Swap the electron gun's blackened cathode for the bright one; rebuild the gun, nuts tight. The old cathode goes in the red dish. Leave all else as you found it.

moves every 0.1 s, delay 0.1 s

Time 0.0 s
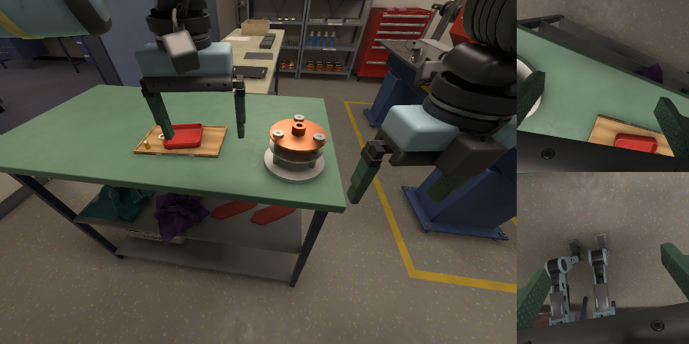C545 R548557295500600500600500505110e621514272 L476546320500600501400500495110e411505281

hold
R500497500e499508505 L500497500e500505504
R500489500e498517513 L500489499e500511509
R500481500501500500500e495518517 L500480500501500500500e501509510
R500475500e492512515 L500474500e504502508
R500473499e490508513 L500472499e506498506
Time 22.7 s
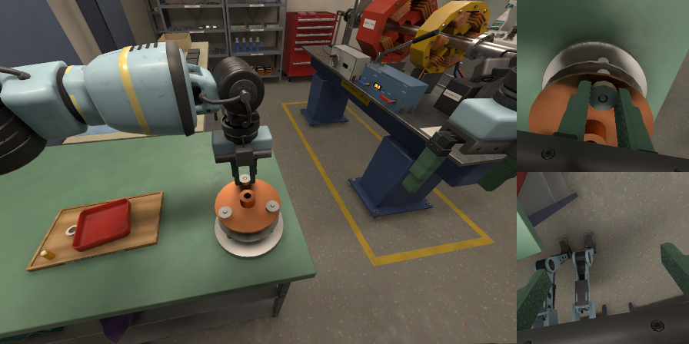C545 R572557301500600500600500505110e634531265 L490583328500600500592500538025e421525295

L500500501500443501500
L500500501499444501500
L499500501499446501500
L499500501499454501500e502489497
L499500500499466501510
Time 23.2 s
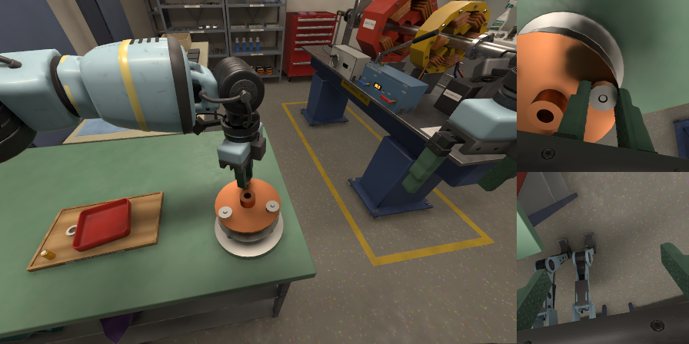C545 R572557301500600500600500505110e634532265 L490583328501600500526500597025e422522294

L499500500499481501500
hold
L500500500500499500500
hold
hold
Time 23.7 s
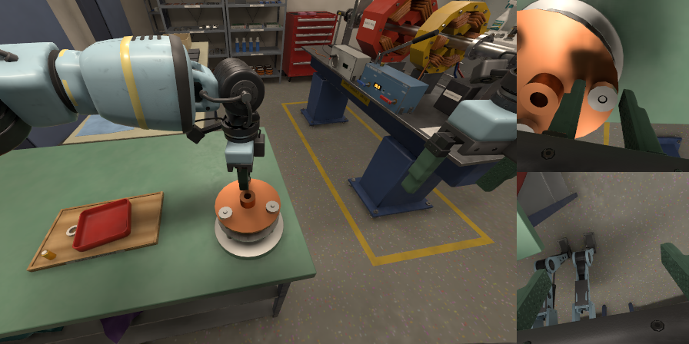C545 R572558301500600500600500505110e634532265 L490584328500600500502500600035e422520293

L500500500500524500500
L500500500500547500500
L500500500500555500500
L500500501500555499500
L500500500500556499500
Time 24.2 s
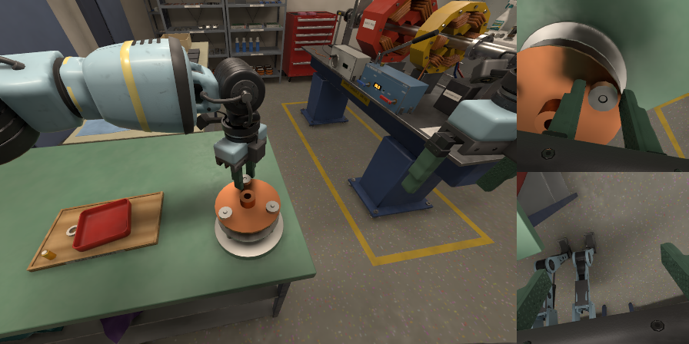C545 R572558301500600500600500505110e634532265 L490584328500600500570500572035e422524294

L500500500501556499500
L500500500501556499500
L500500500501556500500
L500500500500556500500
L501500500500556500500e501504501
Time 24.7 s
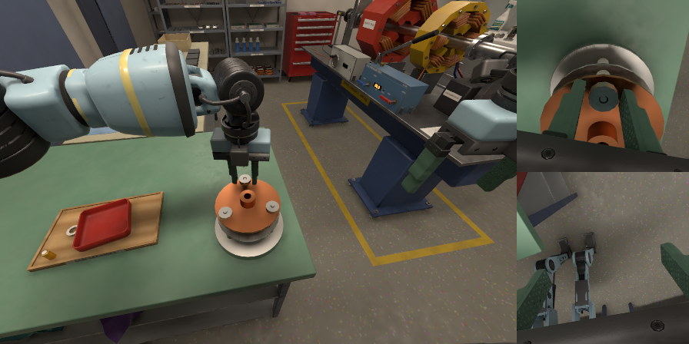C545 R572558301500600500600500505110e634532265 L490584328500600500599500486035e421528295

L500500500500556499500
L500500500500556499500
L500500500501556499500
L500500500501556500500
L500500500500556500500e500502500
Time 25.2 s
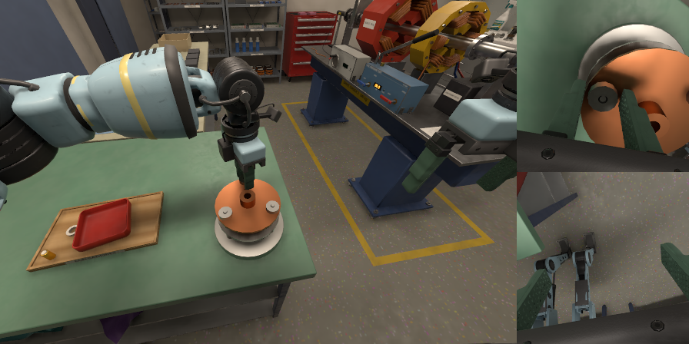C545 R572557301500600500600500505110e634532265 L490583328500600500538500407035e421531295

L500501500500556500500
L500500500500556499500
L500500500500556499500
L500500500500556499500
L500501500501556500500
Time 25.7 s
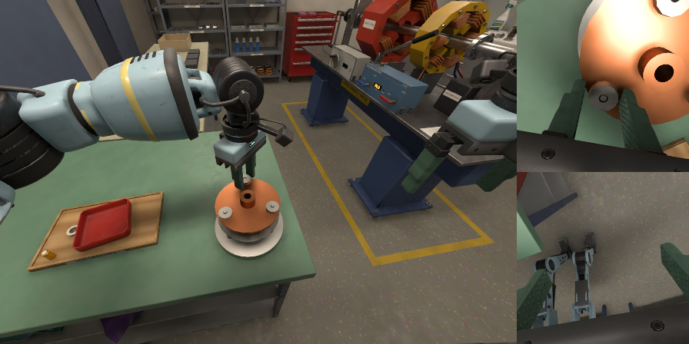C545 R572558301500600500600500505110e634532265 L490583328501600500439500421035e420533296

L500500500501556500500
L500499500500556500500
L500500500500556500500e500500500
L500500500500555499500
L500500500500556499500
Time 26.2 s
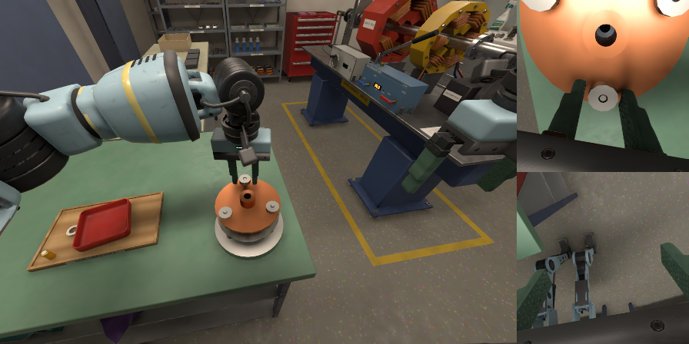C545 R572558301500600500600500505110e634531265 L490583328500600500401500512035e421535296

L500500500501554500500
L500500500501546500500
L500500500500534500500
L500500500500519500500
hold
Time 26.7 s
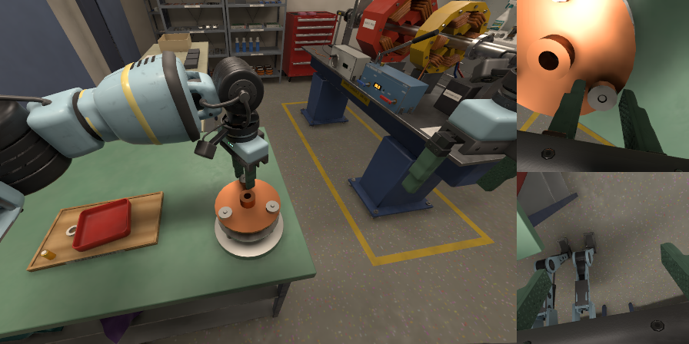C545 R572558301500600500600500505110e634532265 L490583328500600500441500581035e420537296

hold
L500500500500499500465
hold
L500500500500500500500
hold
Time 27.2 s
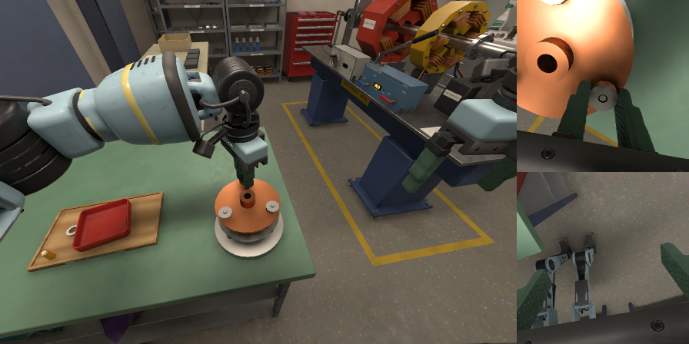C545 R572558301500600500600500505110e634532265 L490583328500600500443500582025e421537296

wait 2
L500500500500477500500
L500500500499454500500
L500500500499445500500e499493499
L500500500499444501500
L500500500499444501500
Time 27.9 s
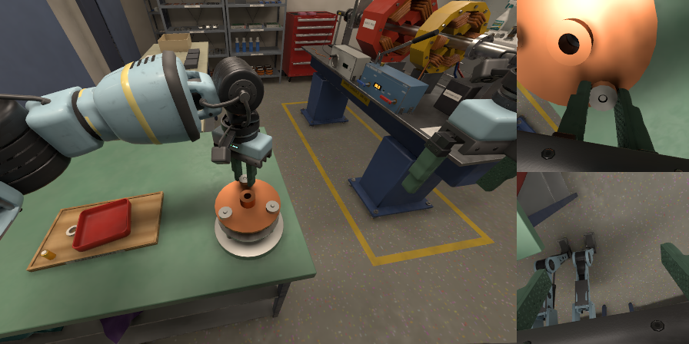C545 R572558301500600500600500505110e634532265 L490583328500600500409500541025e420535296

L500500500500444501500
L500500500500444501500
L500500500499444501500
L500500500499444500500
L500500500500444501500
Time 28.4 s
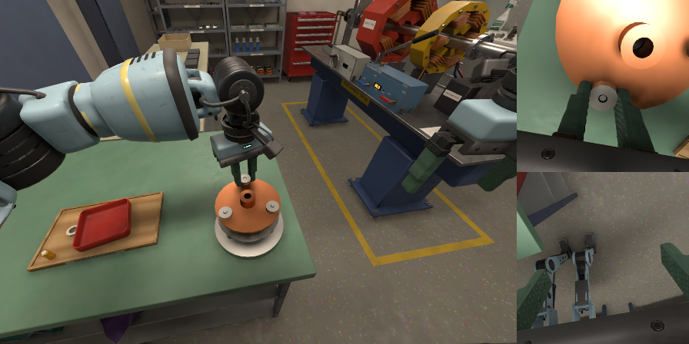C545 R572558301500600500600500505110e634532265 L490583328500600500419500442025e420534296

L500500500499444501500e501492499
L500500500499444500500
L500500500499444501500
L500500500499444501500
L500500500499444500500
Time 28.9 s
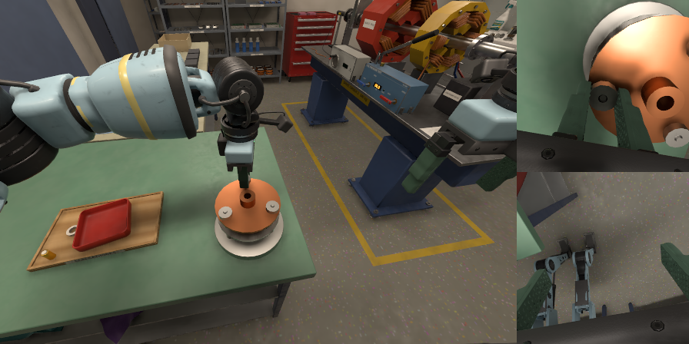C545 R572558301500600500600500505110e634532265 L490583328500600500519500402025e421530296

L500500500499444500500
L500500500499444500500
L500500500499444500500
L500500500499444501500e503491499
L500500500499444501500
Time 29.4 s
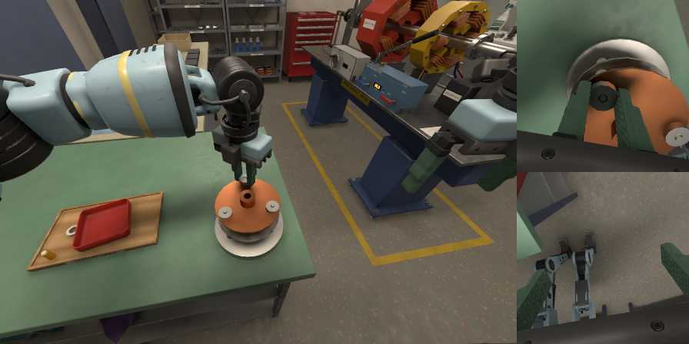C545 R572558301500600500600500505110e634532265 L490583328500600500591500458025e420529295

L500500500499444500500
L500500500500444501500
L500500500499444501500
L500500500499444500500
L500500500499444501500
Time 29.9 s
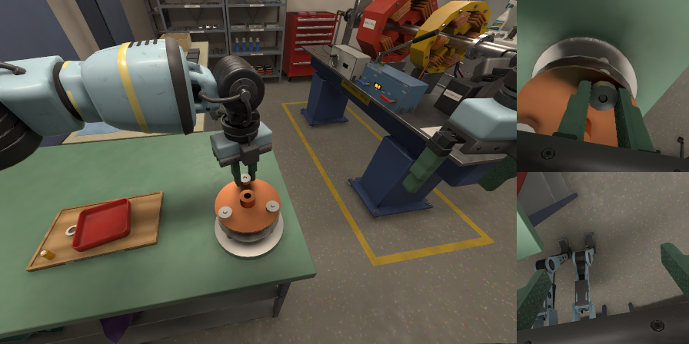C545 R572557301500600500600500505110e634531265 L490583328500600500582500557025e421525294

L500500500499446501500e503488497
L500500500499454501500
L500500500499466501510
L500500500499481500500
hold
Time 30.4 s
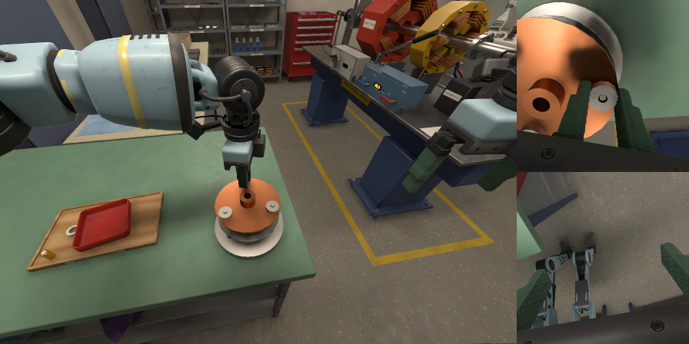C545 R572557301500600500600500505110e634532265 L490583328500600500505500600035e422520293

L499500500500499500500
hold
hold
hold
L500500500500522500500
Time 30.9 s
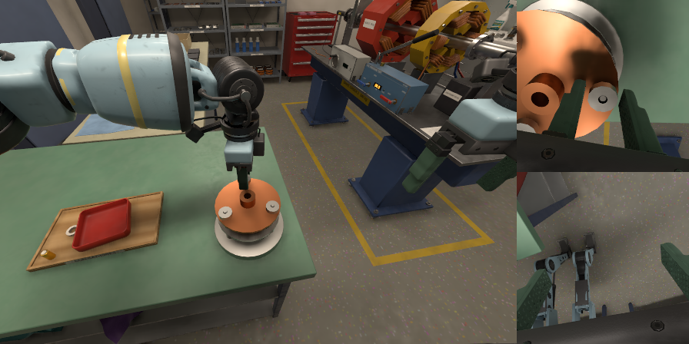C545 R572557301500600500600500505110e634532265 L490583328501600500502500600035e422520293

L500500500500544500500
L500500500500553500500
L500500501501553500500
L500500500500554499500
L500500500500554499500
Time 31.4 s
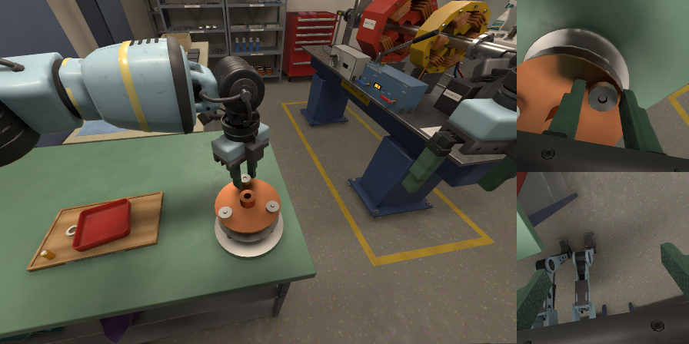C545 R572557301500600500600500505110e634532265 L490583328500600500574500567035e421524294

L500501500500553499500
L500500500501553500500
L500500500501553500500e501503501
L501500500500554499500
L500500500500554499500
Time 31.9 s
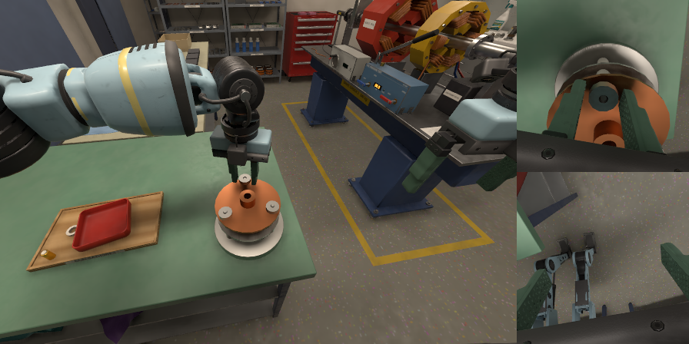C545 R572557301500600500600500505110e634532265 L490583328500600500597500474035e421528295

L500500500501554500500
L500500500501553500500
L500500500500553500500
L500500500500554499500
L500500500500554499500e499501500
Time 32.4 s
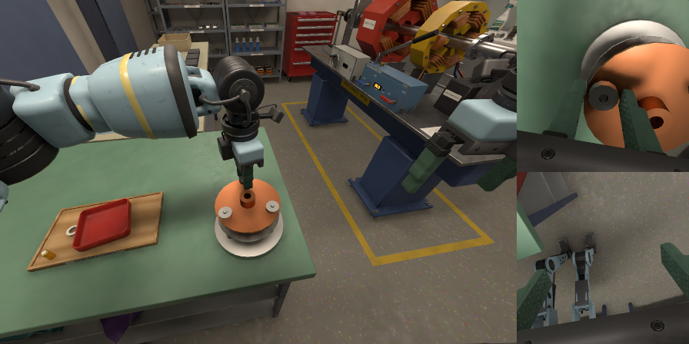C545 R572558301500600500600500505110e634532265 L490583328500600500530500405035e421531296

L500501500500553500500
L501500500500551500500
L501500500500543500500
L500499500500533499500
L499500500500518499500
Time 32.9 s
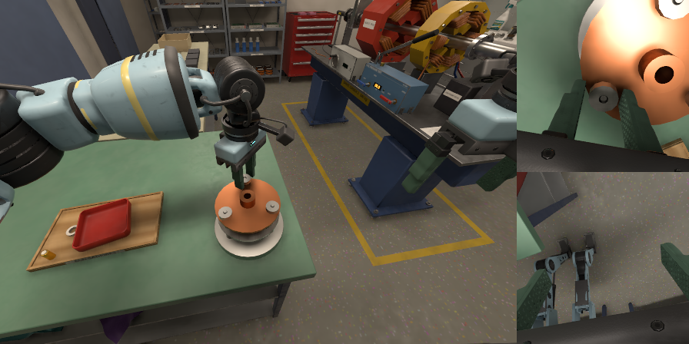C545 R572558301500600500600500505110e634532265 L490583328500600500441500419035e421533296

L499501500500506500500
hold
L501500500500500500465
hold
L500500500
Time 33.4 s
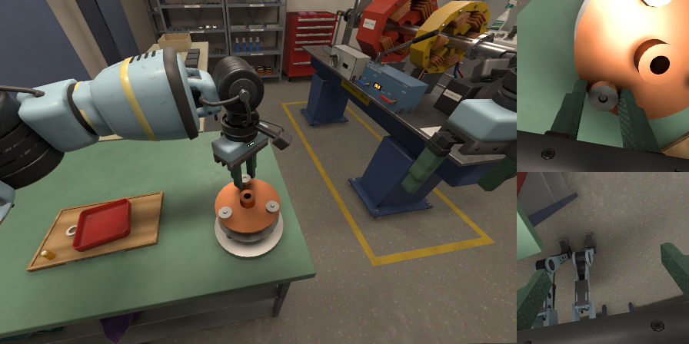C545 R572558301500600500600500505110e634532265 L490583328500600500436500423027e420533296

hold
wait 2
L500500500500478500500
L500500500500456501500
L500500500500447501500
L500500500500447501500
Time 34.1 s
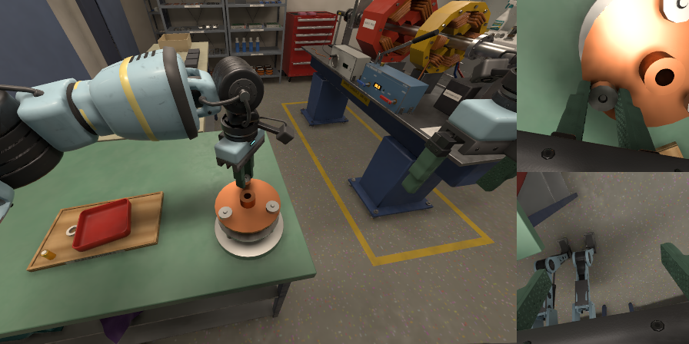C545 R572558301500600500600500505110e634532265 L490583328500600500464500407026e421533296

L500500500500447500500e500493499
L500500500500448500500
L500500500499447500500
L500500500499447501500
L500500500499447501500
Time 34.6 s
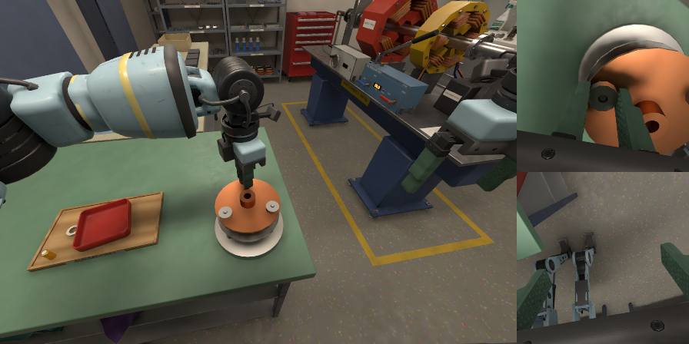C545 R572558301500600500600500505110e634532265 L490583328500600500557500418026e420530295

L500500500500447500500e501492499
L500500500500447500500
L500500500500447501500
L500500500500447501500
L500500500499447501500
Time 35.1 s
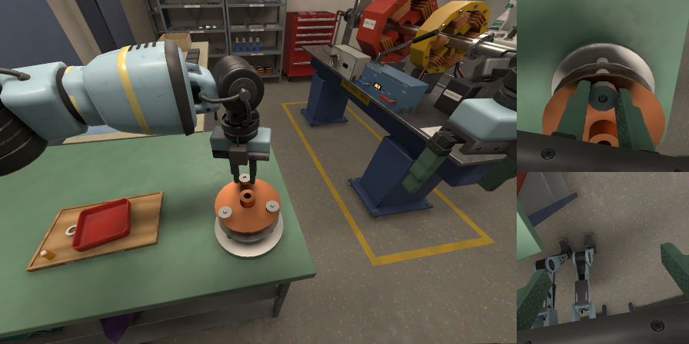C545 R572557301500600500600500505110e634531265 L490583328500600500599500513026e421526295

L500499500499447501500
L500498500500447501500
L500498500500447501500e502489498
L500497500499449500500
L500498501500457500500
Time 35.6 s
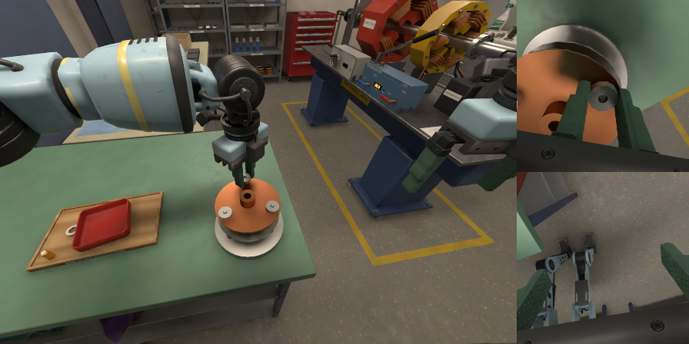C545 R572558301500600500600500505110e634532265 L490583328500600500553500585026e422523294

L499500500500468500500
L500499500500482500500
hold
hold
L500492500
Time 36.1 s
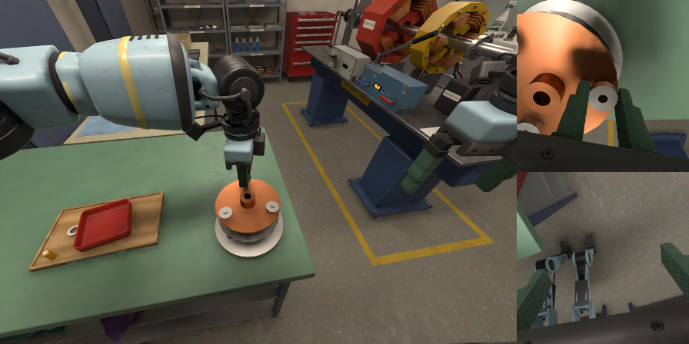C545 R572558301500600500600500505110e634532265 L490583329500600500506500600026e422521294

L499486501500502500500
L498484507500513500500
L496487515500526500500
L493493525500537500500
L490498533500543500500
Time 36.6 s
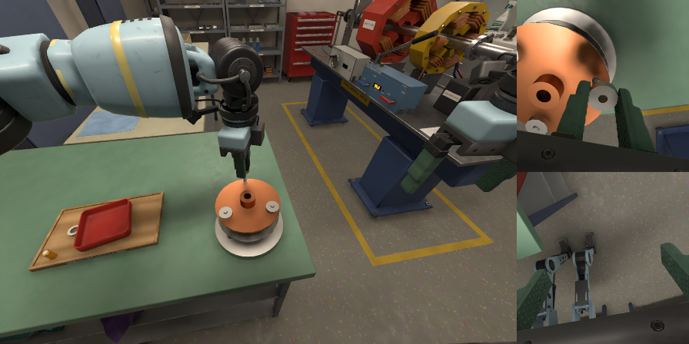C545 R572558302500600500600500505110e634532265 L489576333500600500532500595026e423521294

L489502535501544500500
L489503535501544499500
L489508533501545500500
L491515531501546500500
L493523526501547500500e512523505
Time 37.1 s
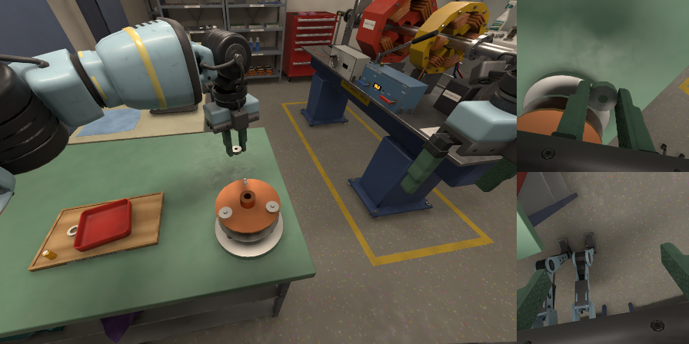C545 R572558301500600500600500505110e634532265 L483578349500600499588500548026e428527296

L495532517501549499500
L497539509501550499500
L499539504501550499500
L500539500500546500500
L501532499500536500500
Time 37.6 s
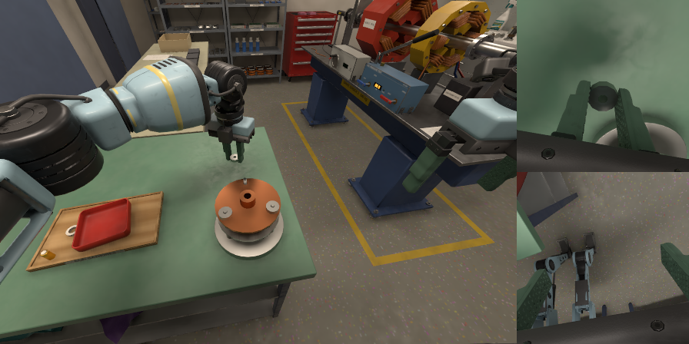C545 R572557301500600500600500505110e634531265 L481594357500600500592500461026e431539298

L501526499501523500500
L500523500501511500500
L500519500
L500512500
L500507500500499500514
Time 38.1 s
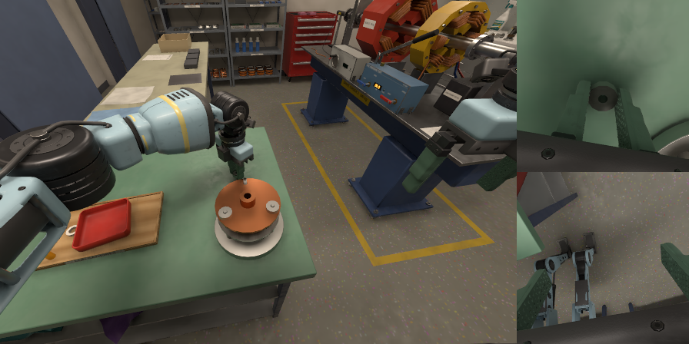C545 R572557301500600500600500505110e634531265 L481609357500600500571500429026e432547298

hold
hold
hold
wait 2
L500493500500508500500
L500485500500518500500
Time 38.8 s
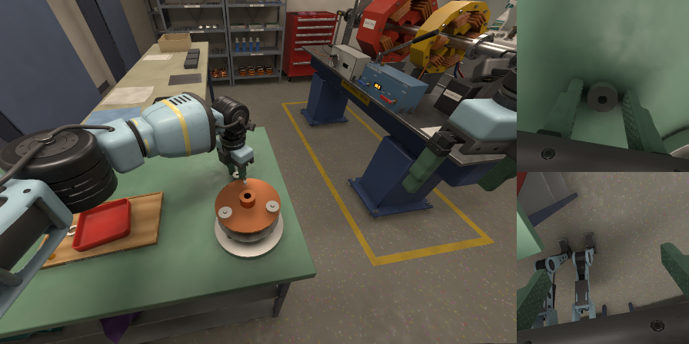C545 R572557301500600500600500505110e634532265 L481610357500600500571500430040e432548298

L500473500500532499500
L500464500500544499500
L500459501500551500500
L500458499500553500500
L500459494500553500500
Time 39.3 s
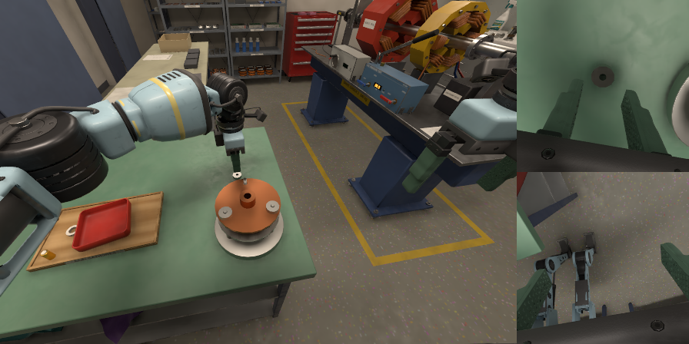C545 R572557301500600500600500505110e634531265 L481595357500600500515500401040e431540298

L500462487500553500500
L500470475500554500500
L499480466500553499500
L499490460500553499500e471492494
L500496457500553500500e474496494
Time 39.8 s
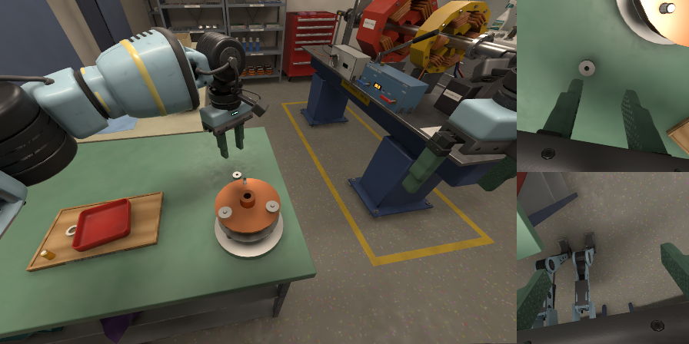C545 R572557301500600500600500505110e634532265 L481578347500600500426500433040e423532296

L501500456500553500500
L500501457499553500500
L500501457499553500500
L500501457500553500500
L500501457500552500500
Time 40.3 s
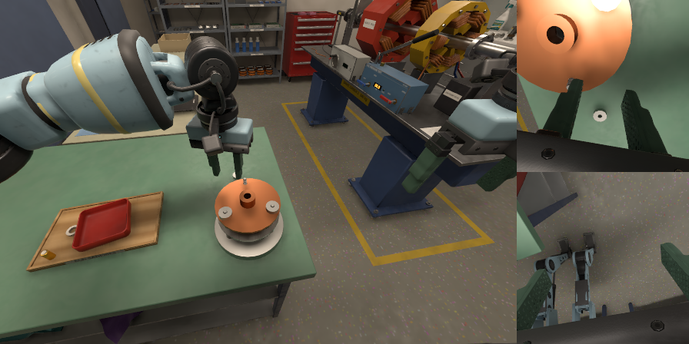C545 R572558301500600500600500505110e634532265 L481577324500600500403500526040e412532293

L500500460499549500500e491502497
L500500469499538500500e495500498
L500500480499524500500e497501499
L500501491499512500500e500501500
hold
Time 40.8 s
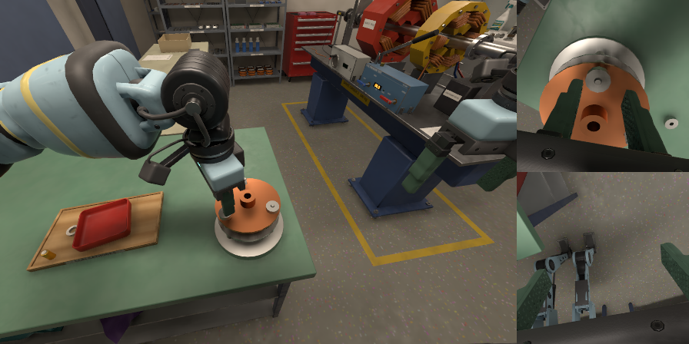C545 R572558301500600500600500505110e634532265 L482577306500600500449500586040e407533292

L500500500
hold
L500501500500500500500
L500507500500504500500
L501514500500508500500
L501517500500509500500
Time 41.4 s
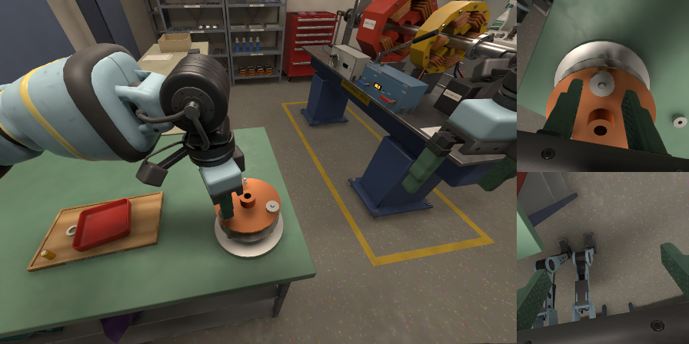C545 R572557301500600500600500505110e634532265 L482578306500600500454500589040e407534292

L501516499500509499500
L500510499500506499500
hold
hold
L500500500500500500460
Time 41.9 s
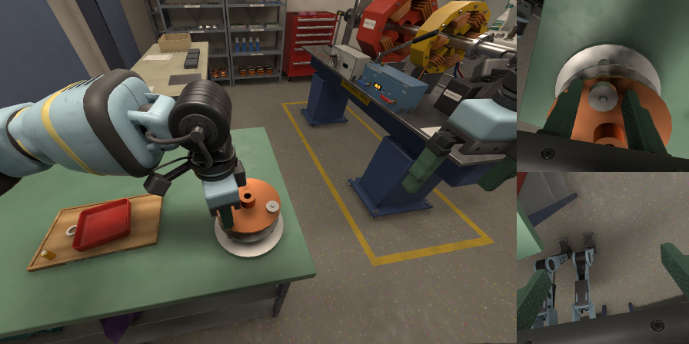C545 R572557301500600500600500505110e634532265 L482584305501600500465500594040e406538292

hold
hold
hold
hold
hold
L500500500500476501500
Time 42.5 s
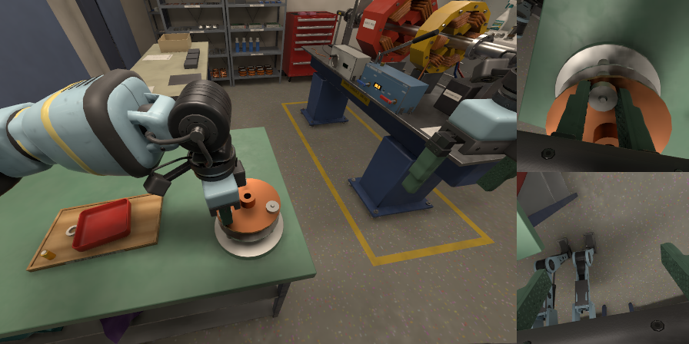C545 R572557301500600500600500505110e634532265 L482584305501600500465500594026e406538292

L500500500500453501500
L500500500500445500500e500493499
L500500500500445500500
L500500500499444500500
L500500500499443500500
